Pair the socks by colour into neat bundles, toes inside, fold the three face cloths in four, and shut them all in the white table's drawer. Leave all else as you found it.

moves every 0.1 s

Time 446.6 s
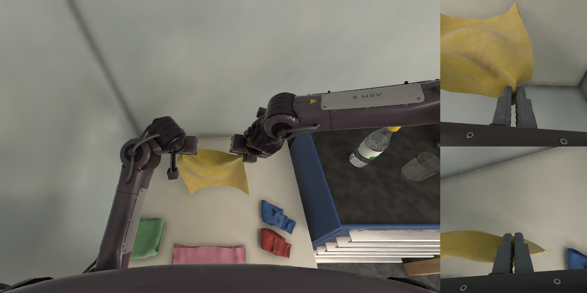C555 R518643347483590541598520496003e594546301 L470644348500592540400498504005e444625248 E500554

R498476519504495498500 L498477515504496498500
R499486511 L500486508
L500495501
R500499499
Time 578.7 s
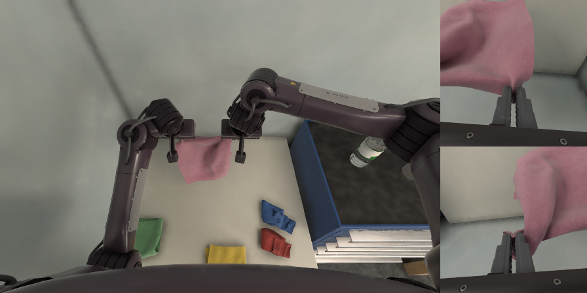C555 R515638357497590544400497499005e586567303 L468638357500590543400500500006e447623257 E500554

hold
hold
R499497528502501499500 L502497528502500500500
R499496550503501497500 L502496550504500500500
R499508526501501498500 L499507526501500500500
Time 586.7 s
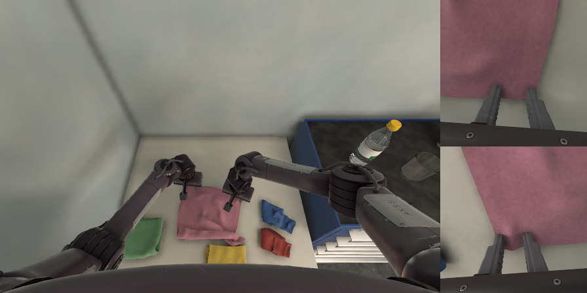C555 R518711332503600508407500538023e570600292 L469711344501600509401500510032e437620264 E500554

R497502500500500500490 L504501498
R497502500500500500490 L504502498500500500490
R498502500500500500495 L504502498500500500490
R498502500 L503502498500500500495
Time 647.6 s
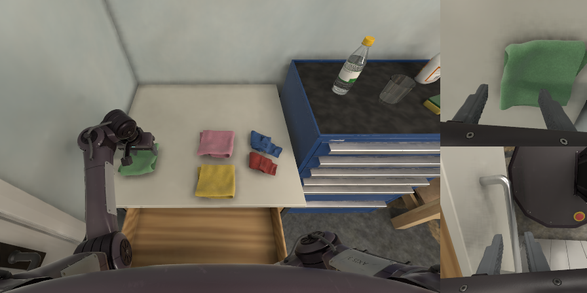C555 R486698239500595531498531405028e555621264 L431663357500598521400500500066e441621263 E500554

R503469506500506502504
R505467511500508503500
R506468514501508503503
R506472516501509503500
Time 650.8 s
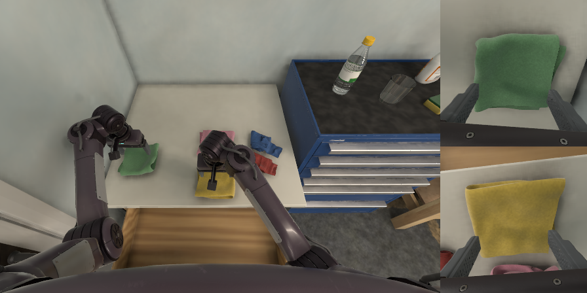C555 R497666336500599514400500500090e549623256 L420666359500599513400500500090e436618269 E500554

hold
hold
L501506499500500500497
L501514500500500500496
L500517501
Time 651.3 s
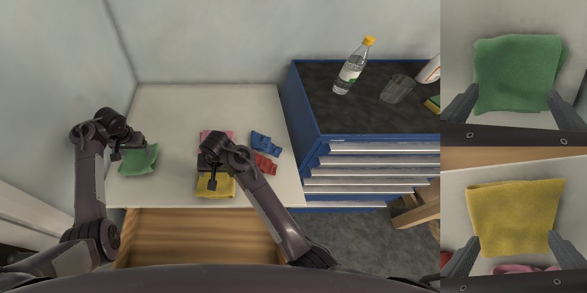C555 R497666336500599514400500500090e549623256 L420669360500599513400500500090e434618269 E500554

L500516502
L500516501
L501515501
L500509500
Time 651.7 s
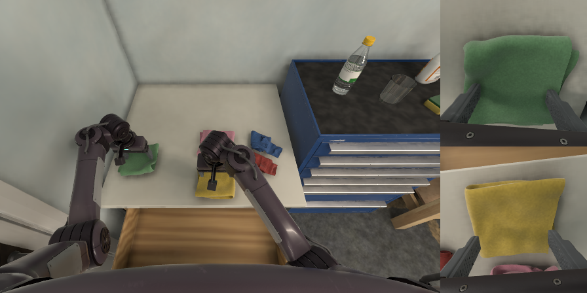C555 R497666336500599514400500500090e549623256 L420677360500599513400500500086e429617268 E500554

L501502499501500500497
L501499499501500500496
hold
hold
L501501499
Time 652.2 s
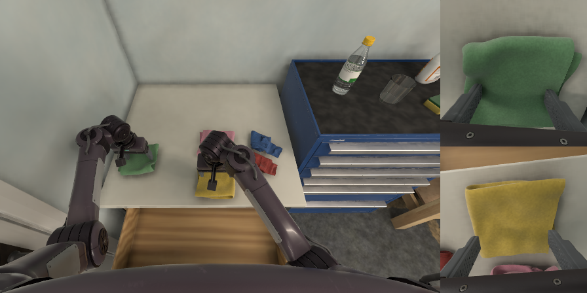C555 R497666336500599514400500500090e549623256 L420677361500599514400500500083e429617268 E500554

L501502499
R501499499
L501501499500500500503
hold
L501502499
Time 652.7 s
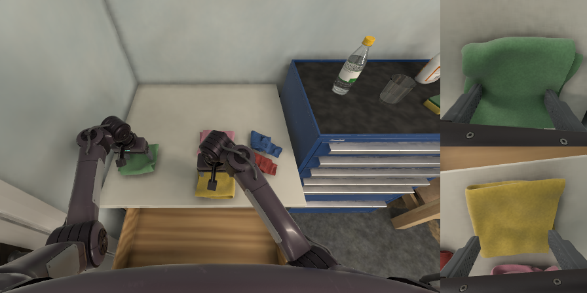C555 R497666336500599514400500500090e549623256 L420678361500599514400500500083e429617268 E500554

hold
L501501499500500500490
L501502499
hold
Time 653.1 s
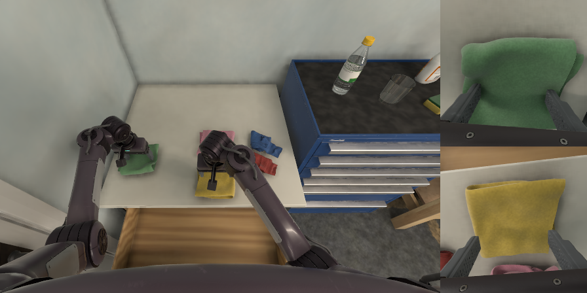C555 R497666336500599514400500500090e549623256 L420678361500599514400500500082e428617268 E500554

hold
L501502499500500500497
hold
L501501499499500500490
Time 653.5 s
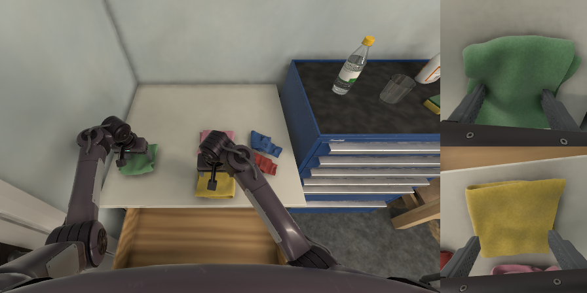C555 R497666336500599514400500500090e549623257 L420678361500599514400500500067e428617268 E500554

hold
L501502498500500500500
L501502498
L501502498500500500490
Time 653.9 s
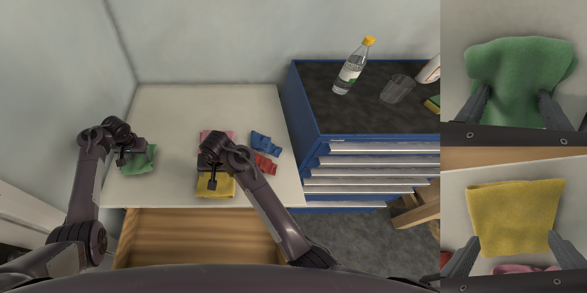C555 R497666336500599514400500500090e549623256 L420678361500599514400500500057e428617268 E500554

hold
L501502499500500500497
hold
L501503498500500500490
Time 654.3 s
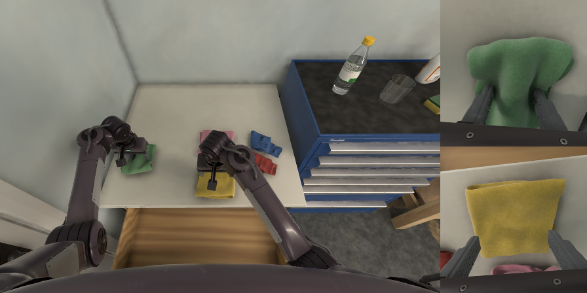C555 R497666336500599514400500500090e549623257 L420678361500599514400500500045e428617269 E500554

hold
L501502498
hold
L501503498499500500490
hold
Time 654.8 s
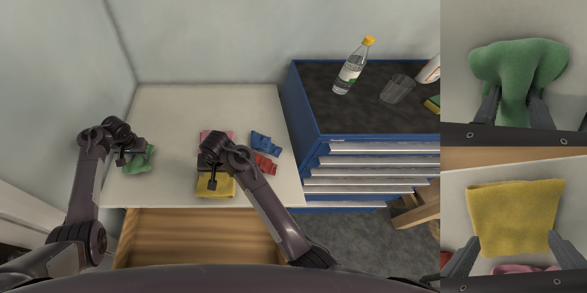C555 R497666336500599514400500500090e549623256 L419678361500599514400500500035e428617269 E500554

L502503499500500500496
hold
L501503498500500500490
L501503498500500500490
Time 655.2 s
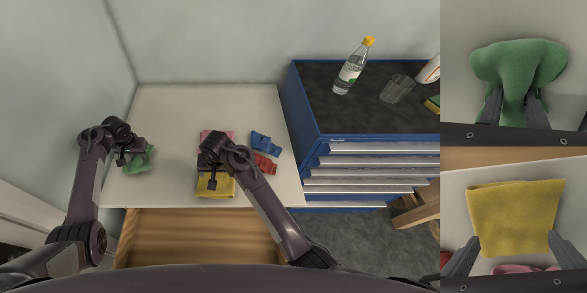C555 R497666336500599514400500500090e549623257 L420678362500599514400500500027e428617269 E500554

L501503498499500500492
hold
L502503498500500500490
L502503498500499500490
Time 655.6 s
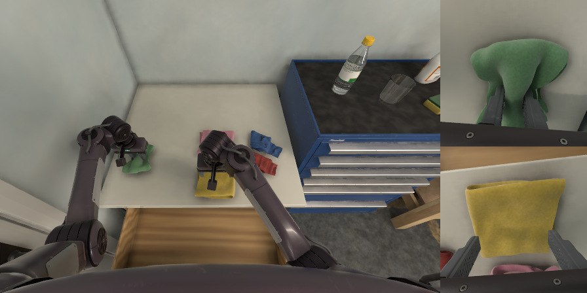C555 R497666336500599514400500500090e549623257 L420678361499599514400499500022e428617269 E500554

L501503498500499500490
L501502498500500500490
L501502498500500499490
L502503498
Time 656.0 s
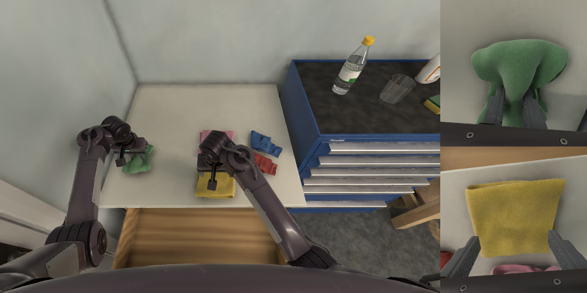C555 R497666336500599514400500500090e549623256 L419678361500599514400500500021e428617268 E500554

hold
hold
L502496497499500500500
L503488496
L503484497
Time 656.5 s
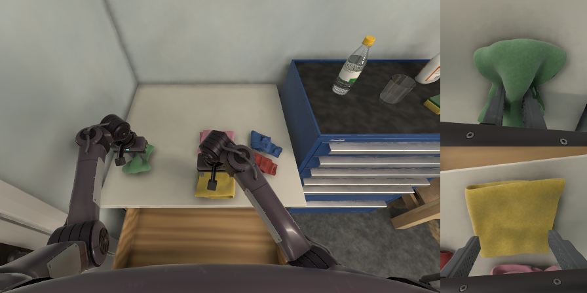C555 R497666336500599514400500500090e549623256 L420676360500599514400500500020e430617268 E500554

L503482497
L503481497
L503482497
L502489498
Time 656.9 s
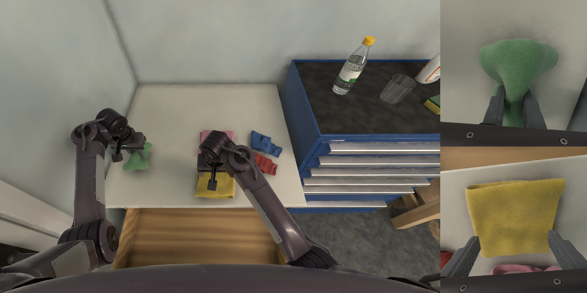C555 R497665336500599514400500500090e549623256 L421668360500599514400500500020e435618269 E500554

hold
hold
hold
hold
L501498498
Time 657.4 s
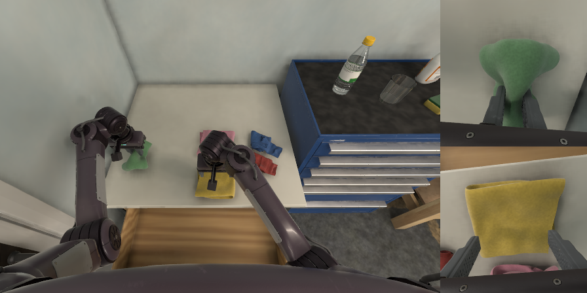C555 R497665336500599514400500500090e549623256 L421668360500599513400500500020e435618269 E500554

hold
L501499499e493495506
Le488492510
Le486491510
